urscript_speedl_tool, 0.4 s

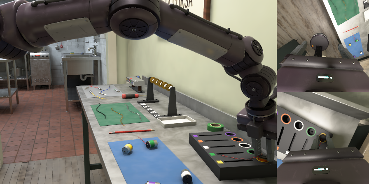R 331 301 665, 24 95 20, 63 0 -77, 23. L -312 -42 1061, 0 100 0, 94 0 -34, 110. Camera 353, 0 20 98, 100 0 0

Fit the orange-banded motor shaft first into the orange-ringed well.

speedl(in_tool([0.038, -0.016, -0.091, 0.00, 0.00, 0.00]), a=5) # right
rq_move(255) # right
speedl(in_tool([0.000, 0.000, 0.000, 0.00, 0.00, 0.00]), a=5) # left
rq_move(0) # left
